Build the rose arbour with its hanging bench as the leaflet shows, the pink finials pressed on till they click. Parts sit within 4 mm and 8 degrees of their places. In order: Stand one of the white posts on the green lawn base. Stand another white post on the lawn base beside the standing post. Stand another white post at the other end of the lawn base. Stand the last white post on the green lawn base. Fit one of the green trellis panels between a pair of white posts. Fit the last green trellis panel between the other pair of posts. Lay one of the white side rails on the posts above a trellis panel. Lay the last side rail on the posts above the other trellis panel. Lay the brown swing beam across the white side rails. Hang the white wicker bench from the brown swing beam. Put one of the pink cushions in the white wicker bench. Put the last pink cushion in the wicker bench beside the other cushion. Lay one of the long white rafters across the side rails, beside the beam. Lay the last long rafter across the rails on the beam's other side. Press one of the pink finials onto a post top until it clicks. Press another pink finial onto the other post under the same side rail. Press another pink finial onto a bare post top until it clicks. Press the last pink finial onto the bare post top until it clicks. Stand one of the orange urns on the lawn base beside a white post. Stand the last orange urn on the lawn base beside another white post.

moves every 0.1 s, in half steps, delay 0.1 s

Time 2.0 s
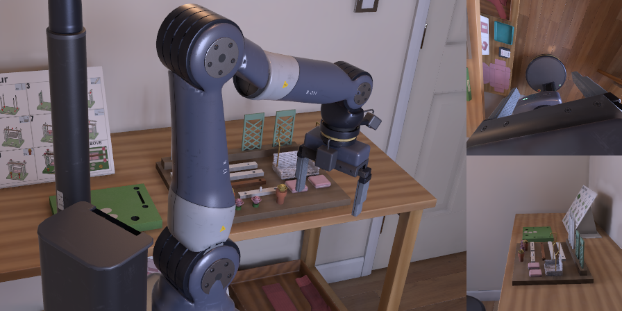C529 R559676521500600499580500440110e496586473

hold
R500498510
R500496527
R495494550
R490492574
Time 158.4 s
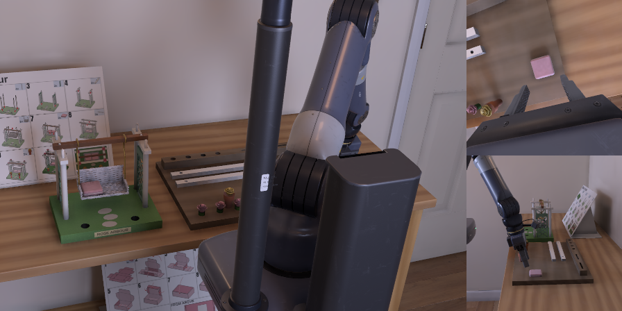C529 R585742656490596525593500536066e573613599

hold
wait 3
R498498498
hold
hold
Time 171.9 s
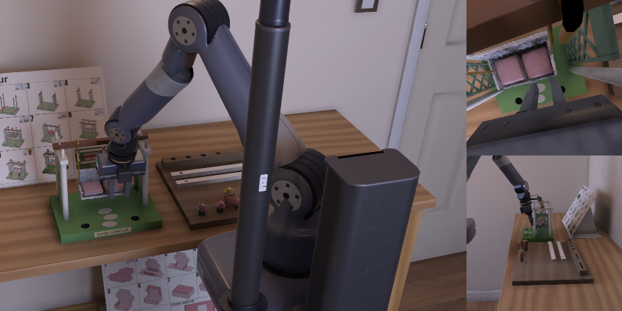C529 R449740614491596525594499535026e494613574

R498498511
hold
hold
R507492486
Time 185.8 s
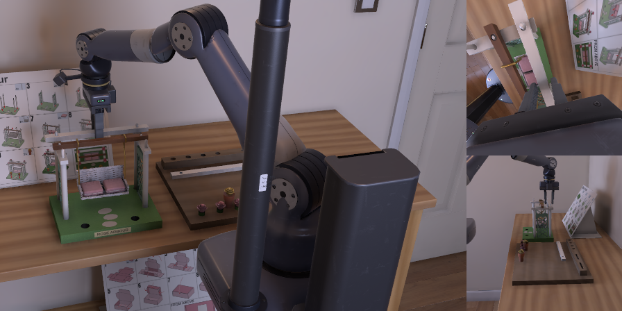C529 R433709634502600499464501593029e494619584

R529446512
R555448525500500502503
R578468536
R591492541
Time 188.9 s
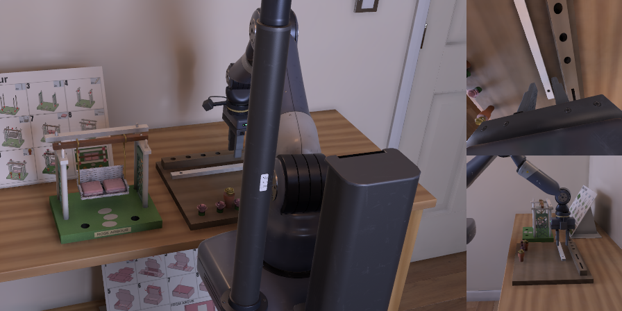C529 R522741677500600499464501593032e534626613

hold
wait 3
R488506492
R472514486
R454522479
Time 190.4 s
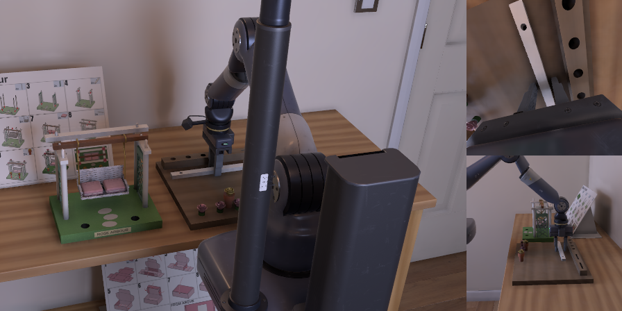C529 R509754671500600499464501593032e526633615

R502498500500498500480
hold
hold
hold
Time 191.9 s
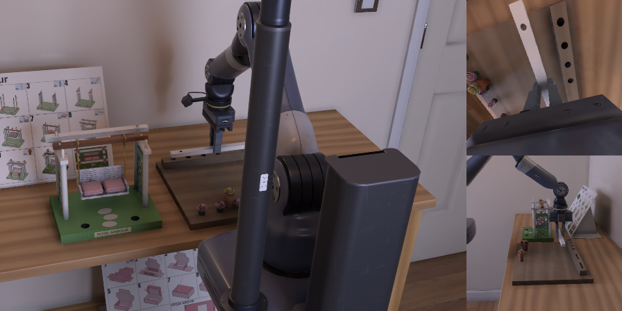C529 R507730669500600500463501593017e527617604

R472402465
R462408457
R454416449
R446428440
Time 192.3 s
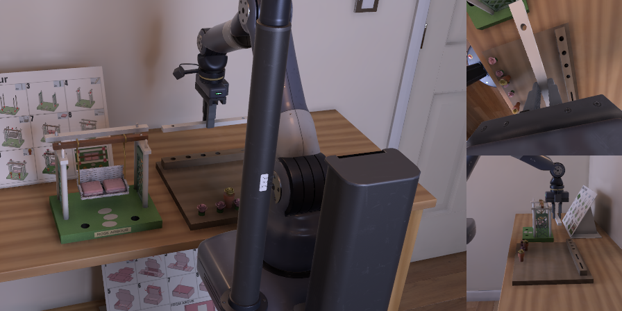C529 R499709662501600500463501593017e526606592

R440440431500500500500
R433454427
R430466423
R428478424
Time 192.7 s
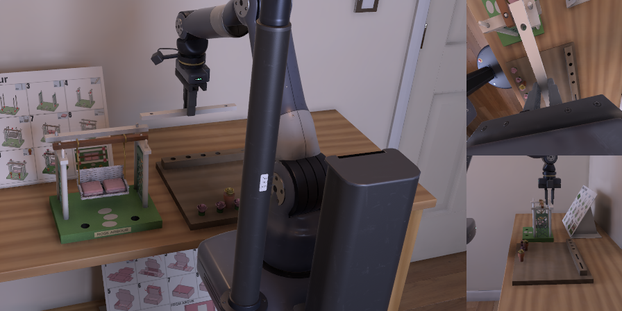C529 R485698647501600500463500593017e523600580

R425486422
R425496420
R427504422
R433514429
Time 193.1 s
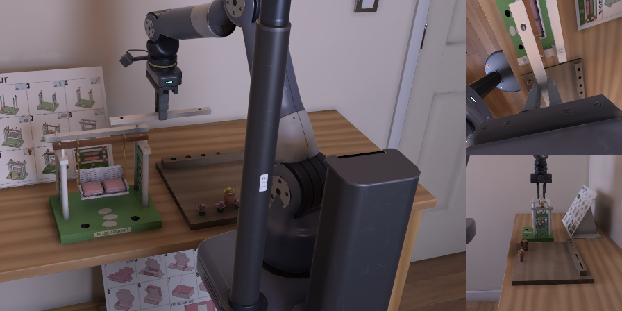C529 R470695633501600500463500593017e519598574

R441520437
R462526457
R483526479
R496516493
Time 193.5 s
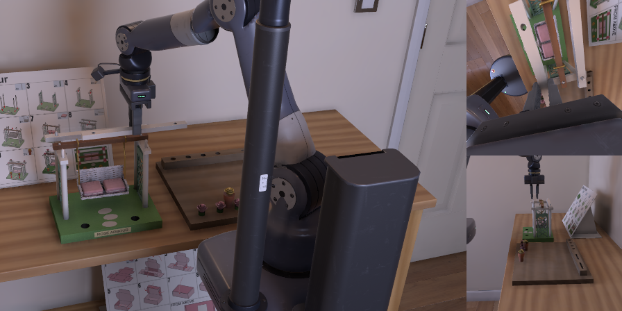C529 R458700620501600500463500593017e513599570

hold
hold
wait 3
R504500501
hold
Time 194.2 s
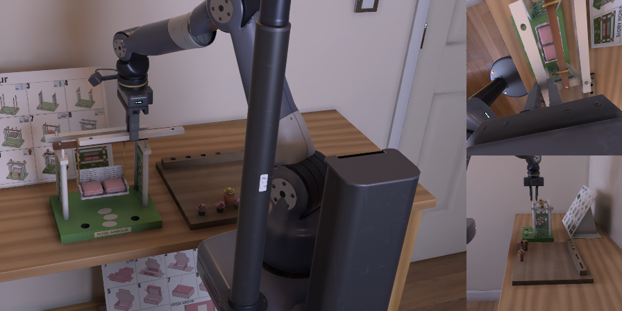C529 R457702619501600500463501593017e512599571

hold
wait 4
R484498493
R466498485
R448500477
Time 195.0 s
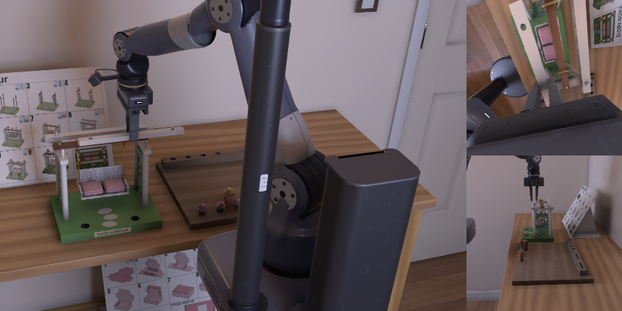C529 R454702618501600500463501593017e510600570

R439500475
R450502478498502502500
R466502485
R484504493
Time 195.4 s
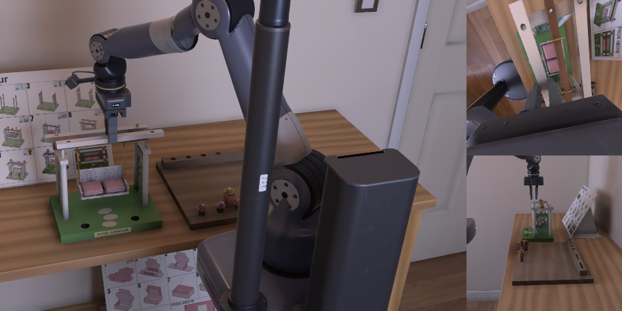C529 R444702614501600500464501593017e505603570

R498506498500500500500
R502508500
R502510500
R502512500
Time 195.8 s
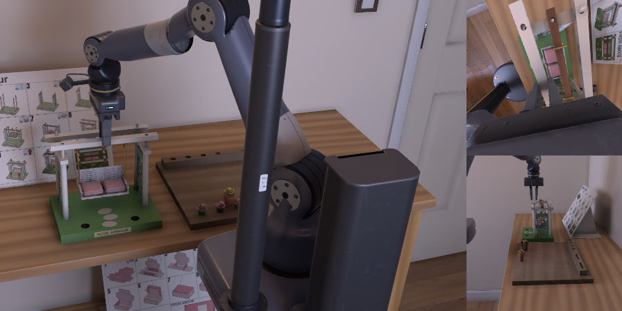C529 R441704613501600499464501593017e503605571

R504514499
R504514499
R504514499
R502512500
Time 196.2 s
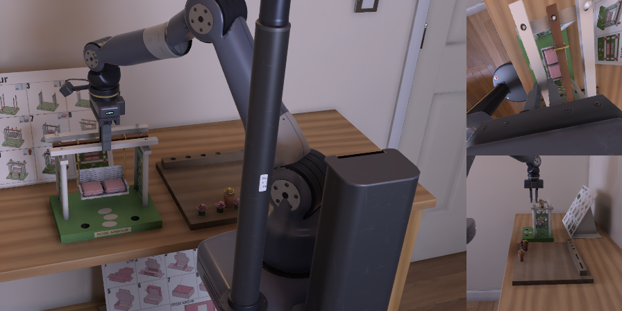C529 R441707613501600499464501593017e502605571

R502508500
R502504500
hold
hold
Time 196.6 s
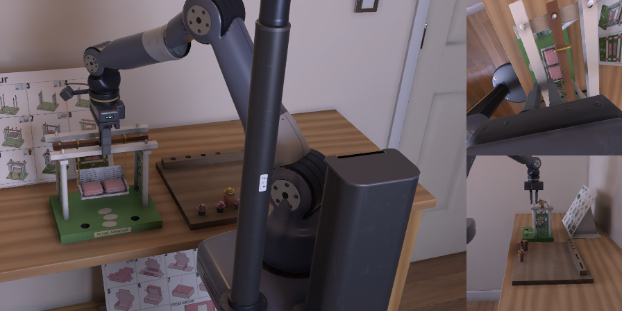C529 R441710613501600499464501593017e501606572

R504500499500500500512
hold
hold
R502498500
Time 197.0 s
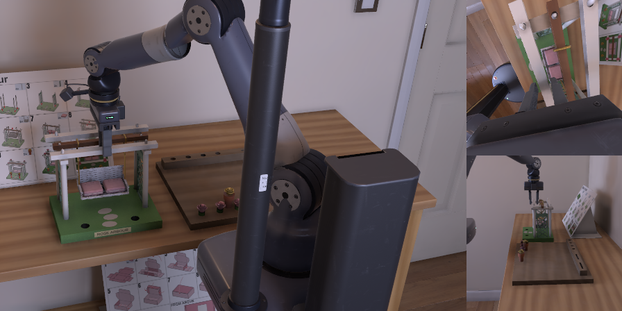C529 R441710613501600499464501593029e501606572

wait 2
R504482499500504500500
R506464501500508500500
R513448501500518502500
R523444501500530500500
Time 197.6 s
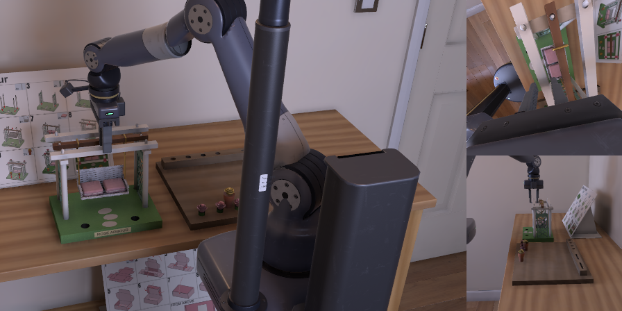C529 R442706613501600499467501594029e502605571

R539454502500536500500
R552468503500536500512
R564484504500536500500
R573498504500536500500
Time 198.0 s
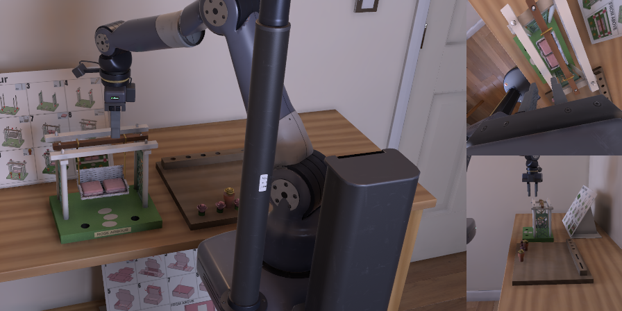C529 R451696614501600500494501600036e512598567

R581510507500536500500
R588520507500536500500
R594530508500538500500
R596538507500536500500
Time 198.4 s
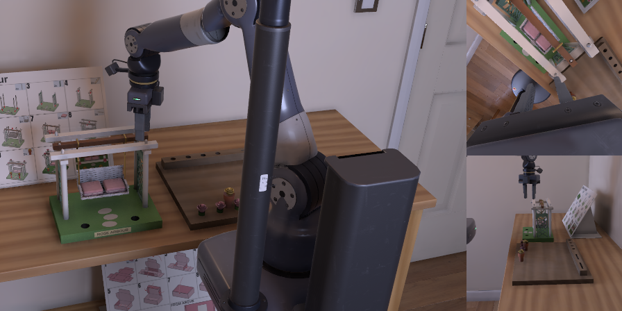C529 R466699615500600499518500598041e519595566

R592546508500534500500
R588554507500534498500
R581566507500532498500
R571574507500528500500
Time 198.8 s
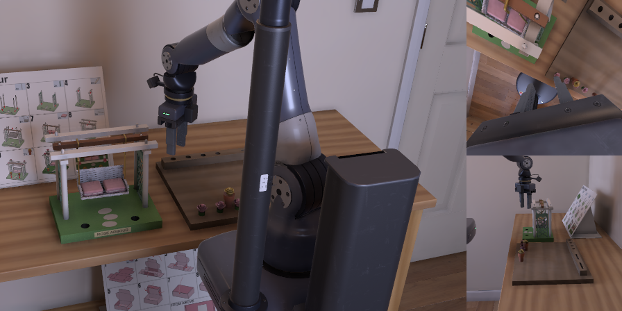C529 R488710617500600499547501588041e526594569

R561584507500524500500
R548590506500520500500
R533590503500512500500
R521586502502508500500
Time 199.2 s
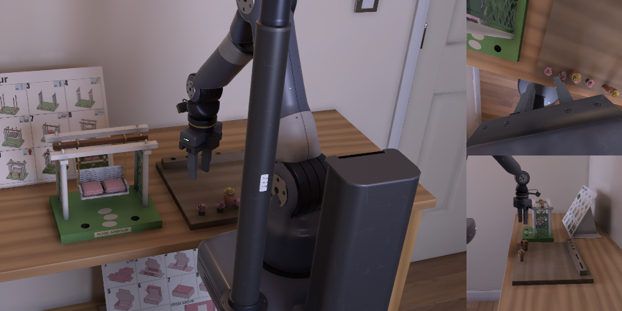C529 R499727618500600499560501580041e525597577

R510566500
R504540499
R502518500500500500500
hold
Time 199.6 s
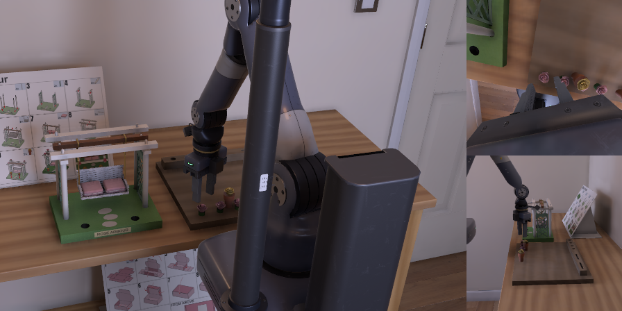C529 R502741618500600499563501578041e520605587

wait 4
R500500500
hold
hold
hold
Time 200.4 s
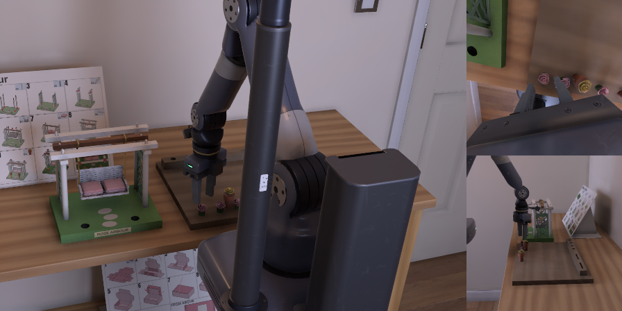C529 R501742618500600499563501578041e520605588

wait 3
R502512498
R502526498
R500536500
R500538500
